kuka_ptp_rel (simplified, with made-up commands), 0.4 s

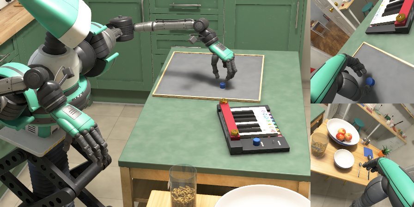R joints 61 112 -22 132 -79 69 -147, 403 -332 218, 1 0 -100, 100 1 1, 96, tips 15 -12 123, 21 106 124, 4 106 125, -13 107 122, -28 104 102. L joints 124 107 -107 98 95 -60 -18, 438 561 55, 0 0 -100, -99 12 0, 29, tips 15 -25 124, 24 -69 125, 6 -69 125, -10 -40 66, -21 -39 59. Torso joints 180. Base. Camera 1086 -1215 915, -42 78 -46, 89 45 -4

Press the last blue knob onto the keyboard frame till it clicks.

R: PTP_REL {A1 -0.08, A2 -0.06, A3 0.07, A4 -0.02, A5 -0.04, A6 0.03, A7 0.03}
L: PTP_REL {A1 -1.07, A2 -0.11, A3 -1.67, A4 -0.39, A5 0.35, A6 2.67, A7 -0.71}
L: GRIP(28.6)
